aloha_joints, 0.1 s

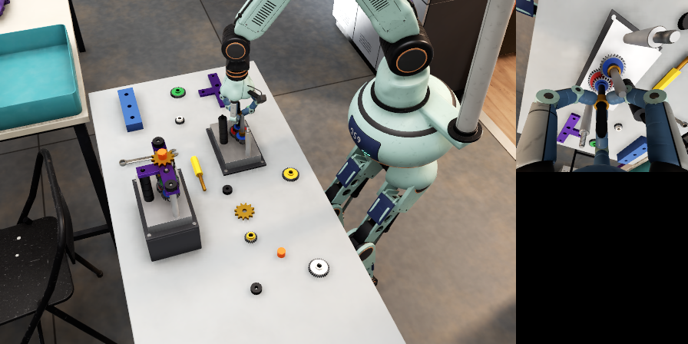R joints 24 23 115 6 34 -18, 384 -182 106, 0 0 -100, 98 -19 0, 15, tips 0 -16 131, 14 7 132, -14 8 131. Torso joints 275. Base. Camera 899 843 1147, -33 -58 -75, -87 49 1
[0.427, 0.410, 2.012, 0.104, 0.597, -0.317, 0.11, 0.000, -0.016, 0.131, 0.014, 0.007, 0.132, -0.014, 0.008, 0.131, 0.275, 0.000, 0.000, 0.000]

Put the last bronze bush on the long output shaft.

[0.424, 0.457, 2.019, 0.112, 0.541, -0.324, 0.00, 0.000, -0.012, 0.129, 0.007, 0.004, 0.128, -0.007, 0.004, 0.127, 0.275, 0.000, 0.000, 0.000]
